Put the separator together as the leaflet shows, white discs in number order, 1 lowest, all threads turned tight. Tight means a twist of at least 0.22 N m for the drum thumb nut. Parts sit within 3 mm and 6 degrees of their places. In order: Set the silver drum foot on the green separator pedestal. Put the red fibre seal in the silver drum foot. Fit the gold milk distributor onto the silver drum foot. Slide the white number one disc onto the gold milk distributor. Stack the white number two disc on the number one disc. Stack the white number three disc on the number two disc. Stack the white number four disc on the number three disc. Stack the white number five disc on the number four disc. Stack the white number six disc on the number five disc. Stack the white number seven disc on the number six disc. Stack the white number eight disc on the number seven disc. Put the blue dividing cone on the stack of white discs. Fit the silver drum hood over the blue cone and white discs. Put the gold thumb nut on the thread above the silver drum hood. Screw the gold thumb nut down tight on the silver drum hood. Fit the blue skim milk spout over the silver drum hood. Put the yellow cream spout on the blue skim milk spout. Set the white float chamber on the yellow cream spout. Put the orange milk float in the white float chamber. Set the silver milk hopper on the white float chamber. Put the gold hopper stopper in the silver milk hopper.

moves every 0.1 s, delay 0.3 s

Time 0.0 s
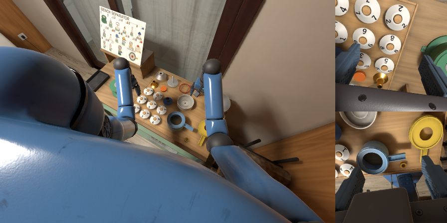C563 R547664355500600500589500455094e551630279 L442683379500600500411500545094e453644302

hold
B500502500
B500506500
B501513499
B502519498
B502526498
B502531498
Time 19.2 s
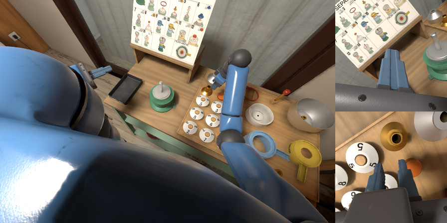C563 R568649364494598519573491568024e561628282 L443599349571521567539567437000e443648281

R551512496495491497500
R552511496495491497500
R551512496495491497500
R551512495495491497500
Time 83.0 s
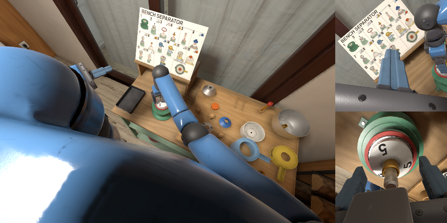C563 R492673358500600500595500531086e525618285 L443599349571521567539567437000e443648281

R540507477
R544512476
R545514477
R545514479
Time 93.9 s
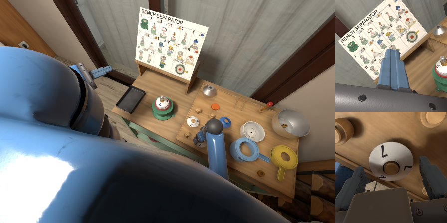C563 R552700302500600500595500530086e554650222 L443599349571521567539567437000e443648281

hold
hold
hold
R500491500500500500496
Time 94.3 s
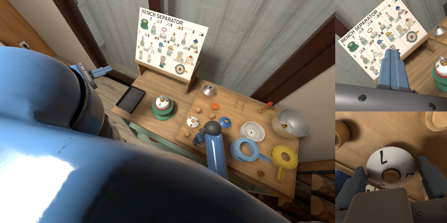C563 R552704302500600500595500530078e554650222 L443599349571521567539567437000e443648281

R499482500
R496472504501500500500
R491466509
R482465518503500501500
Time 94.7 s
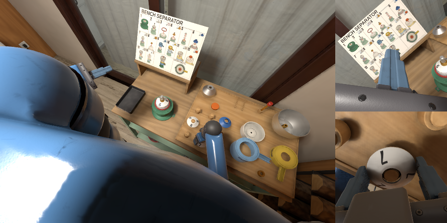C563 R551702302500600500595500530077e554650222 L443599349571521567539567437000e443648281

R474466527505500501500
R469469532505500501500
R467473535505500502500
R466475537504500502500
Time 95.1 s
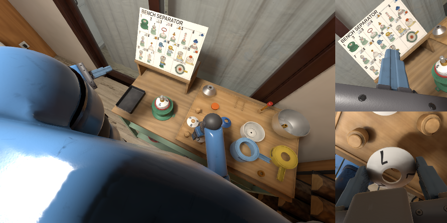C563 R546687308500600504595499530077e553650227 L443599349571521567539567437000e443648281

R465476538504500502500
R465478537503500502500
R465479536
R464480536500500501500
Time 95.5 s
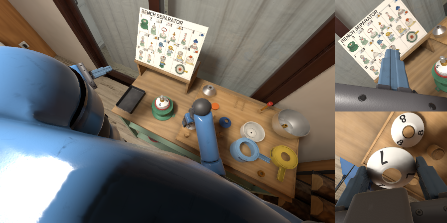C563 R531675323498599511595499530077e549648243 L443599349571521567539567437000e443648281

R463480536499500501500
R463482534498500500500
R462483533496500499500
R463488531494500499500
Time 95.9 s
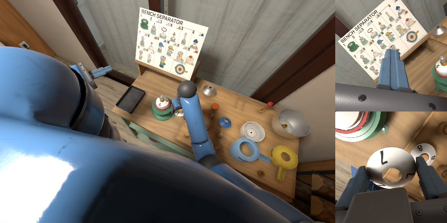C563 R515667340496599512595500530077e541641261 L443599349571521567539567437000e443648281

R465493528494500498500
R472502521495500498500
R481512513497500499500
R490523506
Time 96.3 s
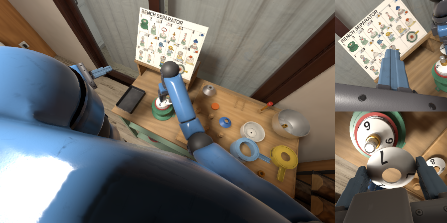C563 R499661354498600504595500530077e531627279 L443599349571521567539567437000e443648281

R497528502500500500500
R500525500
R500516500
R500508500
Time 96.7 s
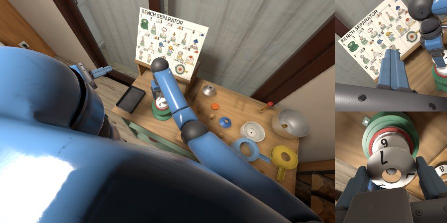C563 R491667359500600500595500530077e524616287 L443599349571521567539567437000e443648281

hold
R501500499
hold
hold
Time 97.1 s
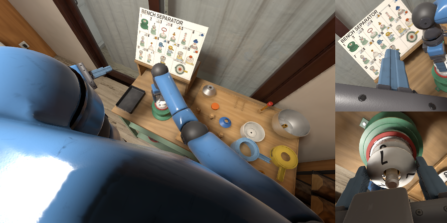C563 R491673359500600500595500530077e524617287 L443599349571521567539567437000e443648281

R500504500
R500509500500499501500
R500512500
R500513500500500500510
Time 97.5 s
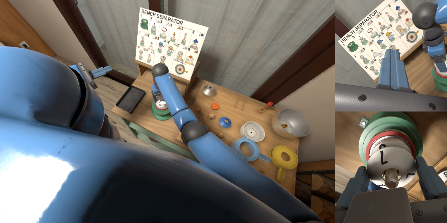C563 R491674359500600500595500530077e524617286 L443599349571521567539567437000e443648281

R500509500500500500509
R500504500500500500500
hold
hold
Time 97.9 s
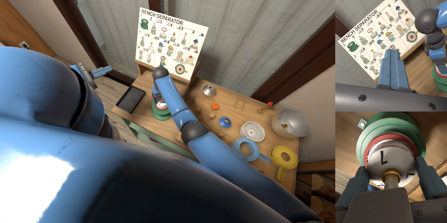C563 R491679359500600499595500531077e525617286 L443599349571521567539567437000e443648281

hold
R500500499
hold
hold
hold
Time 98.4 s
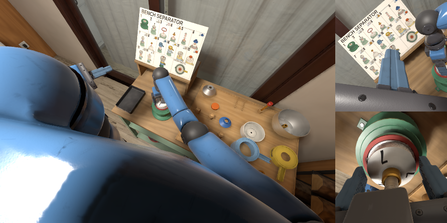C563 R491679359500600499595500531086e525617287 L443599349571521567539567437000e443648281

hold
R500492500
R500483500
R502478498
R505477495
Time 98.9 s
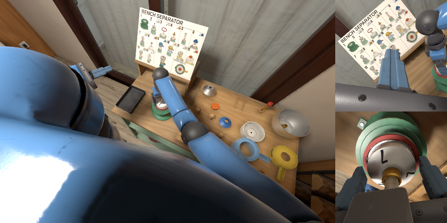C563 R491679359500600499595500531086e525617286 L443599349571521567539567437000e443648281

R512484490
R520495485
R531507480
R539515478
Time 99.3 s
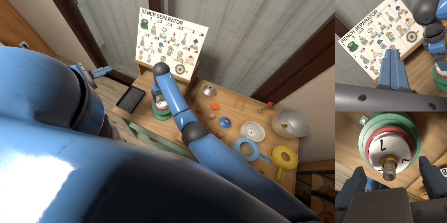C563 R493670357500600500595501531086e525619285 L443599349571521567539567437000e443648281

R543520478
R544521480
R545521481
R545521482500500499500
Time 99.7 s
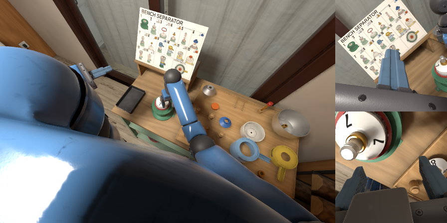C563 R507674349499600499595501531086e533629277 L443599349571521567539567437000e443648281

R545521482
R543521482
R535523484
R525524487
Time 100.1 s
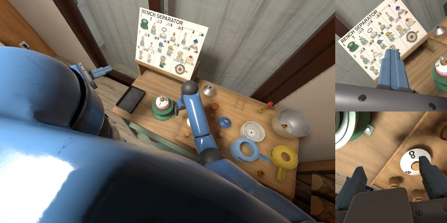C563 R527683340500600500595500531086e543639265 L443599349571521567539567437000e443648281

R513519493
R505513497
R501506499
R500502500
